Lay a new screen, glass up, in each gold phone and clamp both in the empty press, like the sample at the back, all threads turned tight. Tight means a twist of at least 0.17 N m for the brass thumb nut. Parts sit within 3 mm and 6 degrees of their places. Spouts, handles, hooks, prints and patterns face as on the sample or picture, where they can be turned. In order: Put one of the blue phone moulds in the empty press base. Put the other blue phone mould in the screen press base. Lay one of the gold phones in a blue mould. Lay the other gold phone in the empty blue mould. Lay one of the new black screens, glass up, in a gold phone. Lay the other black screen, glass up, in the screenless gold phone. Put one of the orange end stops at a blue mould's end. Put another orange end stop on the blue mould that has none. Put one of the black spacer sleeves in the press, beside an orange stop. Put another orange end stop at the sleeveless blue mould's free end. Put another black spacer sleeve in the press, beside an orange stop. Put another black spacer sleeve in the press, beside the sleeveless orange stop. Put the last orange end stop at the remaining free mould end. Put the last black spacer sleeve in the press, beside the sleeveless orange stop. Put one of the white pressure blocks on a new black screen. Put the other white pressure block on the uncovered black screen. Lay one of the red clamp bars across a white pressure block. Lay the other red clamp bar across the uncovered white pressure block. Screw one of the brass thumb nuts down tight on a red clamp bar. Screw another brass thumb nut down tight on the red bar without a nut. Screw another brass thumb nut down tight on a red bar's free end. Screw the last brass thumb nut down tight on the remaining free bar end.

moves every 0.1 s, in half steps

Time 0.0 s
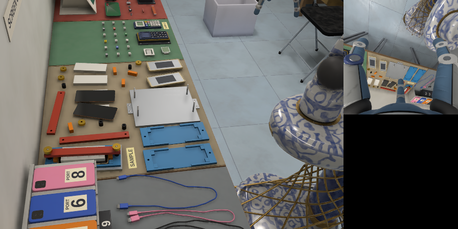C541 R599639552500600500500500400142t500418647i571541647m429541647e676598533

hold
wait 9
R500494500
R500482500e500482500
R500466500e500464500
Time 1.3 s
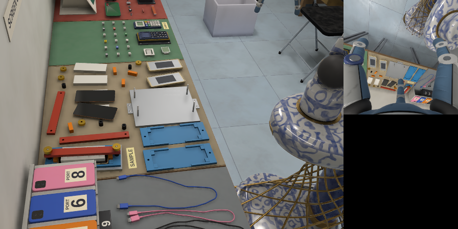C541 R599636552500600500500500400142t500418647i571541647m429541647e676597533

R500454500e500456500
R500450500e498456500
R500452500e498458500
R500456500e498458500
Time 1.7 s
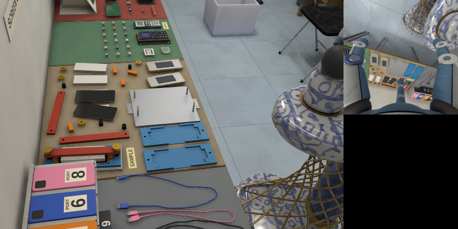C541 R599626552500600500500500400142t500418647i571541647m429541647e676587533

R500460500e500460500
R500468500e502462500
R500480500e504470502
hold
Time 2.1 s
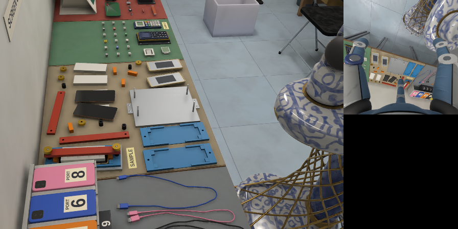C541 R600620552500600500500500400142t500418647i571541647m429541647e676579533

hold
hold
hold
hold
B502498501
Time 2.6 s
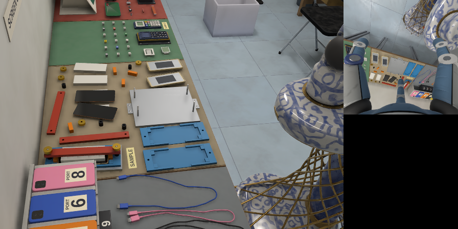C541 R600620552500600500500500400142t500418647i571541647m429541647e676579533

B509492505
B518483511
B527475517
B535468521
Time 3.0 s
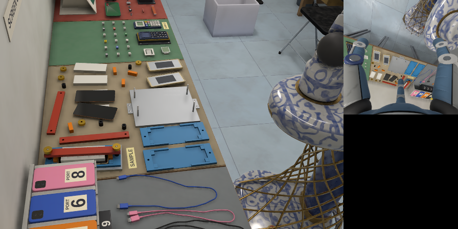C541 R591620557500600500503500400142t500418647i571541647m429541647e668579540

B541463525
B544461527
B545460527
R500500498 B544460526
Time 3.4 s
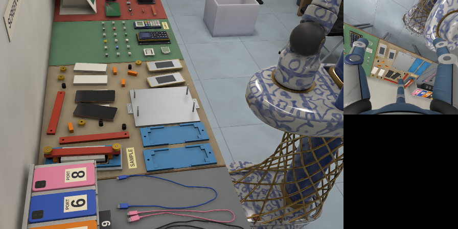C541 R567620568500600500511500401142t500418647i571541647m429541647e645579557

B540464524
B534469521
B527475517
B519483512
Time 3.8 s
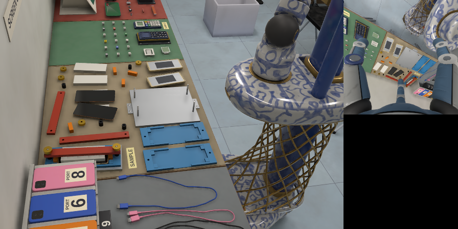C541 R546620576501600500518500402142t500418647i571541647m429541647e625579570

B510491506
hold
hold
hold
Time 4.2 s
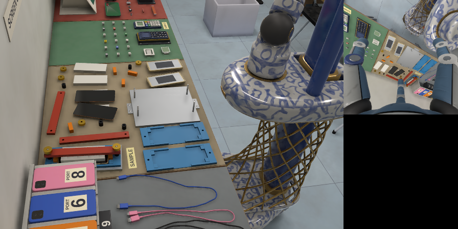C541 R543620577500600500519500402142t500418647i571541647m429541647e622579572

hold
hold
hold
R495508489500508500500
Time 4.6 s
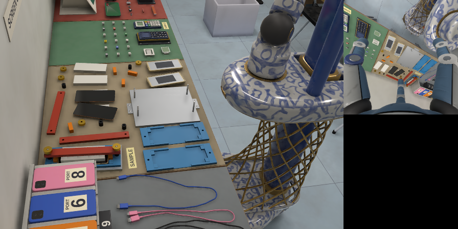C541 R543620577500600500519500402142t500418647i571541647m429541647e622579572

R490518477500520500500t500503500i498499500m502499500
R484532458500534500500t500508500i493496500m507496500
R478546443502546500500t500512500i490494500m510494500
R471556433502556500500t500511500i491495500m509495500
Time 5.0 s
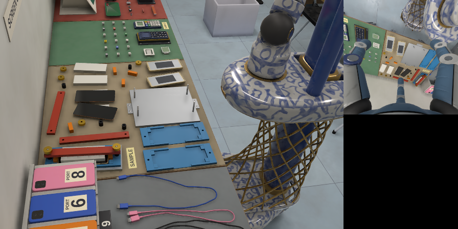C541 R540627568501600501494501400132t500426647i564537647m436537647e620575565

R469560427500562502500t500507500
R469562425500564504500t500502501i494496501m506496501
R472562423500564502500t500494500i499500500m501500500
R472562421500564502500t500499499i498499499m502499499
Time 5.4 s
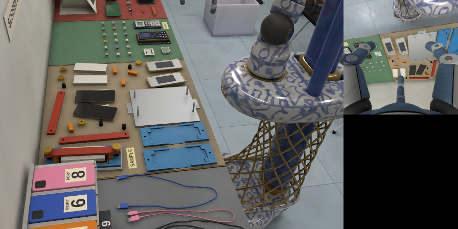C541 R533641552501600502448502414118t500431648i557533648m443533648e614568552

R472560421500564504500t500503499i500500499m500500499
R474560419500566504500t500505500i497498500m503498500
R474560419500564502500t500514501i484490501m516490501
R474560417500564502500t500501500i501500500m499500500
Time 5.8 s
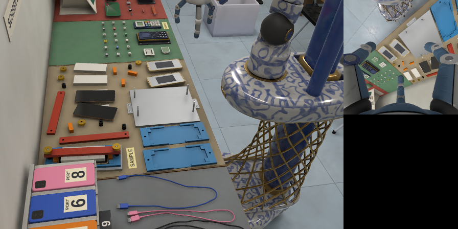C541 R528655534501600503414502449110t500435647i554531647m446531647e604564540

R476558417500564504500i503502499m497502499
R480560416499564506500
R480558416500564504500
R480558416498564504500i502501500m498501500
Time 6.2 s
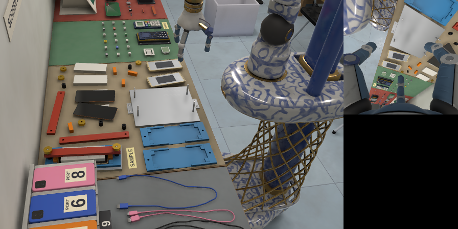C541 R524668516501600505400501497115t500434647i556533646m444533646e592564528

R482558416497564506500
R487558414500564504500
R487558414500562504500e455520425
R485558412499564506500
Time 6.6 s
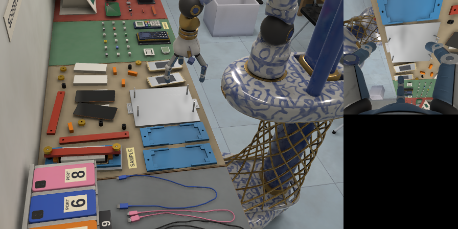C541 R521682497501600505411498545116t500434647i557533647m443533647e580567513

R489556412497564506500
R491558413497564506500
R493558413500562504500
R495558413500562504500
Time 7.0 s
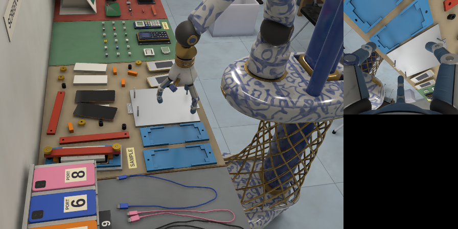C541 R519695479500600506442495582116t500434647i557533647m443533647e573575495

R495558411499562506500
R497558411497550506500
R499558413498534504500
R498558419498516502500
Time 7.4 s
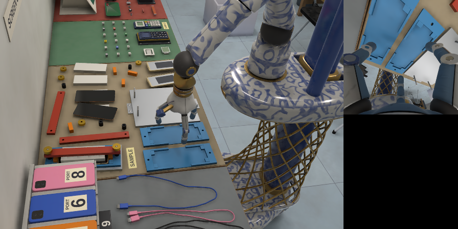C541 R519708460500600507477493597116t500434647i557533647m443533647e570587478

R499554430
R498540456
R500528478
R501514492
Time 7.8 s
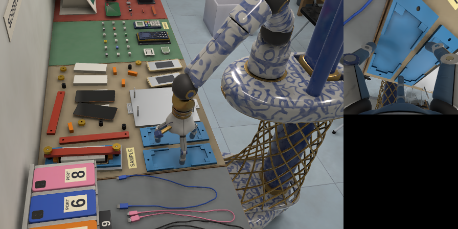C541 R519718450500600507479493598116t500434647i557533647m443533647e568595470

R500504498
hold
hold
R500500500
R502502500
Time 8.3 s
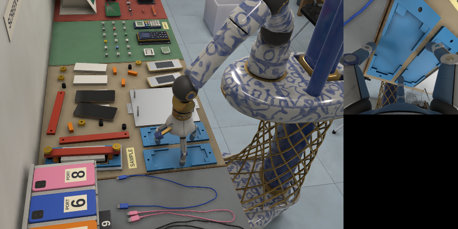C541 R519718450499600506479494598116t500434647i557533647m443533647e568596470

R504506500500502500500
R506508501
R506508501
R506506503
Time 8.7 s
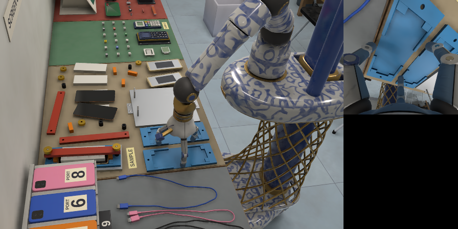C541 R520720450499600506480494598116t500434647i557533647m443533647e568596470

R506506503500500502500
R502508500
R500510500
R500508500
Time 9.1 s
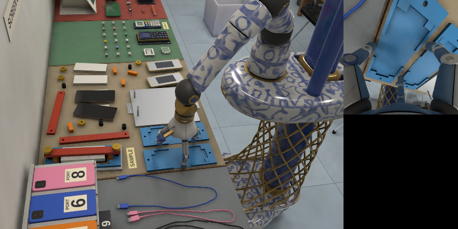C541 R520722450498600506480494598116t500434647i557533647m443533647e568597469

R500506500
R500506500
R500506502
R500504502
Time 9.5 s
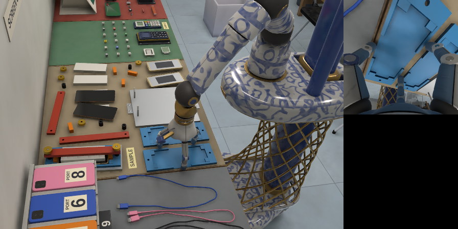C541 R520723450498600506480494598116t500434647i557533647m443533647e567598469

R500504500
R500504500
R500504500
R500506500
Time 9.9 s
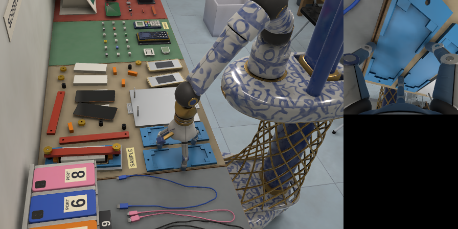C541 R520724450498600506480494598117t500434647i557533647m442533647e567598468

R500498500
Rt500501500m501499500
hold
hold
R500500500
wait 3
R500498500i497498500m504497500
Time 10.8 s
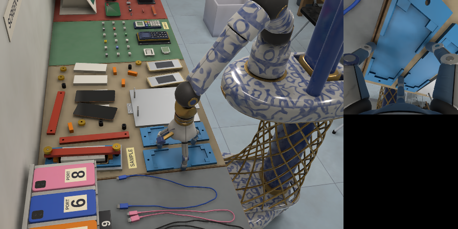C541 R520724450498600506480494598117t500434646i558533647m443534646e567598469

Ri492495500m509495500
Ri490494500m511493500
Ri489494500m511493500
Ri489494500m510494500
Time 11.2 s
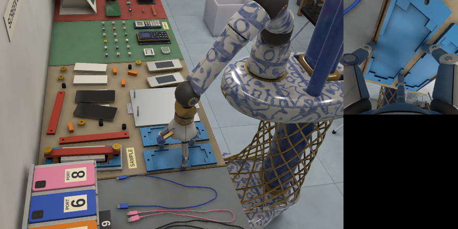C541 R520724450498600506480494598105t500434646i550529646m451529646e567598469

Rt500505500i496498500m504497500
Rt500511501i493495500m508495500
Rt500514501i491494500m511493500
Rt500512500i490493499
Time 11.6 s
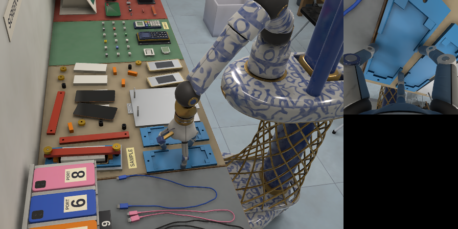C541 R520723450498600506480494598092t500439647i543526647m457526646e567598469

Rm509493499
hold
hold
R500488502
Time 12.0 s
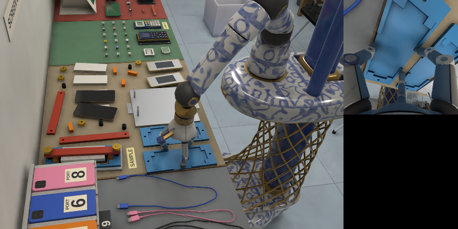C541 R520723450499600506480493598087t500439646i539526646m461526646e567598469

R499476506
R496466524
R491460545
R485460573
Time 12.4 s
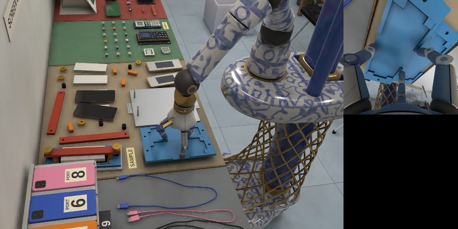C541 R519716457498600506480494598087t500439646i539526646m462526646e568593473

R481462593
R480466602500502500500
R479468604
R479470606502502500500
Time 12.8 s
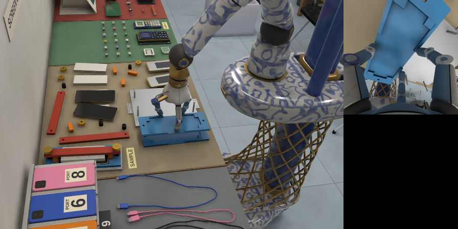C541 R514709479498600505480494598087t500439646i539526646m462526646e566584485

R477472606
R480474600502502500500
R483480591
R487494565500502500500
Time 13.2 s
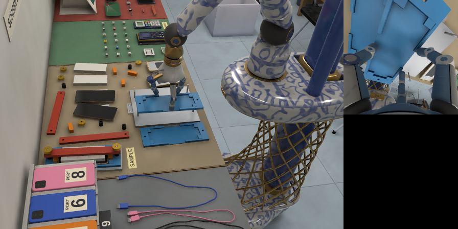C541 R509704500498600506482494598087t500439646i539526646m462526646e563579496

R492508535
R497508514
R498502504
R500500502
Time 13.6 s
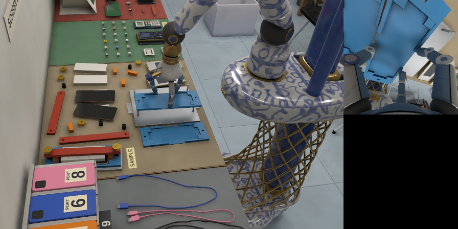C541 R508706503498600506482494598087t500439646i539526646m462526646e560580498

hold
hold
hold
hold
R498502500500500498500
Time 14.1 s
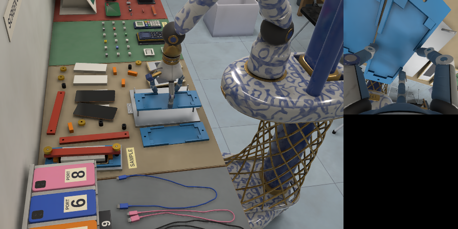C541 R509706503498600506482494598087t500439646i539526646m462526646e560580498

R498506500
R498508500
R498506500500500498500
R498506500
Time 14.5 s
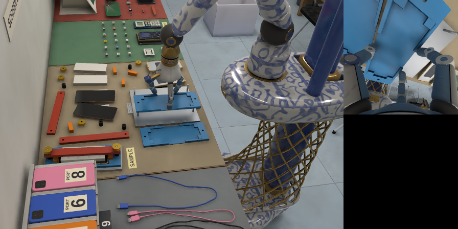C541 R508708503500600507482493598087t500439646i539526646m462526646e559581497

R498506498
hold
R500502500
R500504500
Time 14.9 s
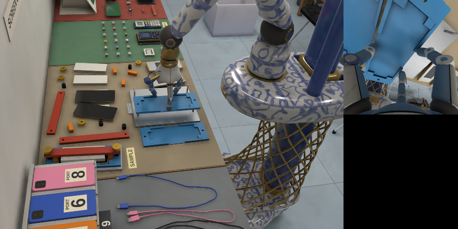C541 R508709503500600507482493598087t500439646i539526646m462526646e558582497

R500504500
R500502500
R500502500
hold
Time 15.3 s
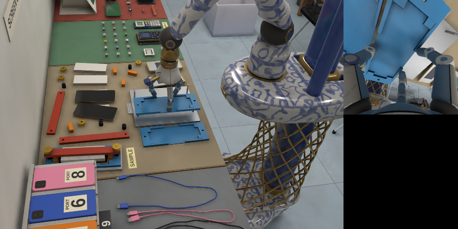C541 R508710503500600507482493598087t500439646i539526646m462526646e557582496

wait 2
R500500502
R502504502
R502514500
R500520500
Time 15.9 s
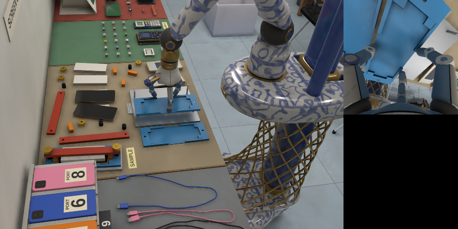C541 R508711503500600507482494598087t500439646i539526646m462526646e556583496

R500522500
R500522500500500502500
R500520500
R500518500500500500500
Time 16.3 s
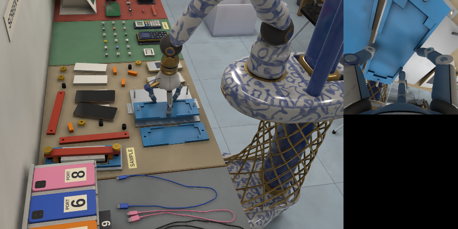C541 R508717503499600507482493598087t500439646i539526646m462526646e553586495

R500516500
R500514500
R502510500
R500508500m504494500
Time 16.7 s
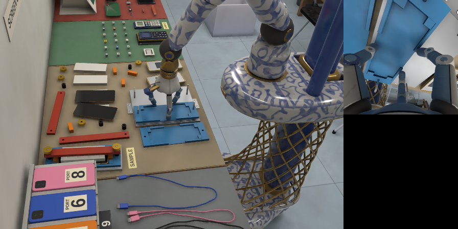C541 R508720503499600507482493598087t500439646i539526646m462526646e550588495

R500504500t500507500i501497500m499497500
Rt500501500i510502501m490502501
Rt500497500i517506500m483506500
Rt500496500i517506500m482506500
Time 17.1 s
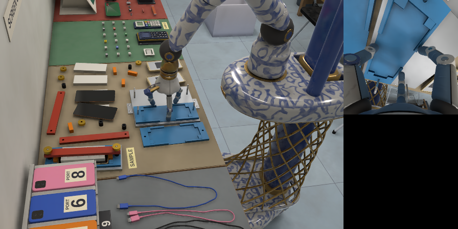C541 R508721503499600507482493598096t500439646i546528647m455528647e550588495

hold
Rm495502500
Ri501501500m499500500
hold
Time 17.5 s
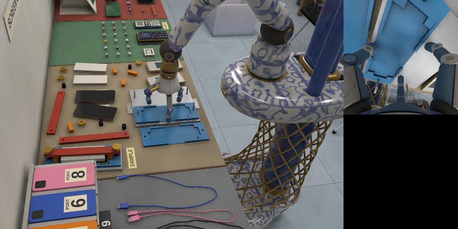C541 R508721503499600507482493598114t500436646i556532646m443533647e550588495

hold
hold
hold
R500490498
R503480494
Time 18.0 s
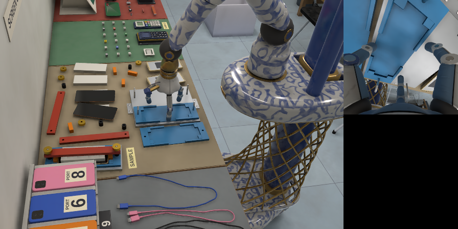C541 R508719503499600507482493598114t500435646i556533646m444532647e551588495

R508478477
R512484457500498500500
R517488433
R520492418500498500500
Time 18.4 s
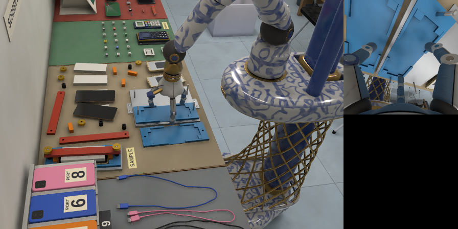C541 R511716492499600507481493598114t500435646i556533646m444532647e556586491

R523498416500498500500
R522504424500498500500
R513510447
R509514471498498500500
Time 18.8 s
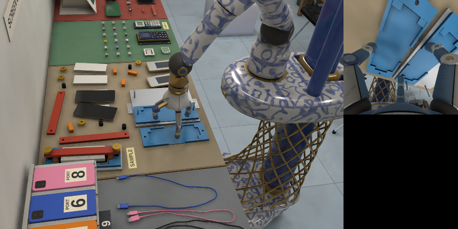C541 R515717477499600507480493598114t500435646i556533646m444532647e562588482

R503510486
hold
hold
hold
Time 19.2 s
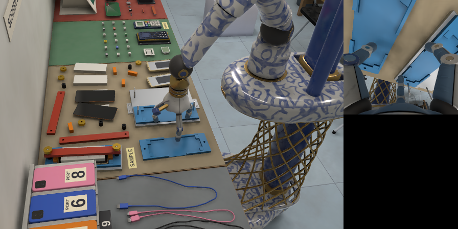C541 R516718476499600506479494598114t500435646i556533646m444532647e562589482

R501498486
R501498470t500499500i501500500m499501500
R503496454
R502496444500498500500
